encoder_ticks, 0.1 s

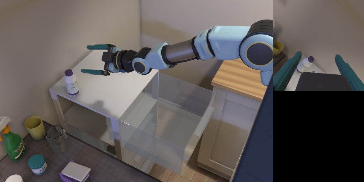R joints 6 35 9 88 -2 -16 -40, 977 -111 1161, 96 6 -28, 22 -79 57, 80. Torso joints 655. Camera 387 495 1796, 38 -60 -70, -86 -51 -3
2115,2442,2151,3045,2020,1871,1596,80,655

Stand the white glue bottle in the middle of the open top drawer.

2095,2508,2121,2988,2041,1885,1747,80,655
